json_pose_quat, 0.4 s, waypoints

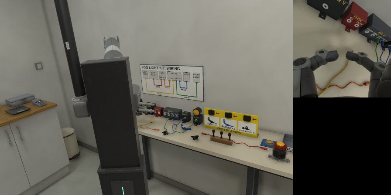R 580 -56 76, 46 -56 -69, -36 -83 43, 16, tips 0 -21 158, 30 124 157, 0 19 160, -30 124 157. Base. Camera -985 -242 733, 95 9 -31, 6 -99 -10
{"arm": {"position": [0.580, -0.056, 0.076], "rotation": [0.271, 0.913, -0.110, 0.285], "gripper": 0.016, "thumb": [0.000, -0.021, 0.158], "index": [0.030, 0.124, 0.157], "middle": [0.000, 0.019, 0.160], "ring": [-0.030, 0.124, 0.157]}, "base": [0.000, 0.000, 0.000]}

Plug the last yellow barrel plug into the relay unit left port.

{"arm": {"position": [0.531, -0.081, 0.059], "rotation": [0.238, 0.843, -0.356, 0.326], "middle": [0.000, 0.018, 0.160]}}
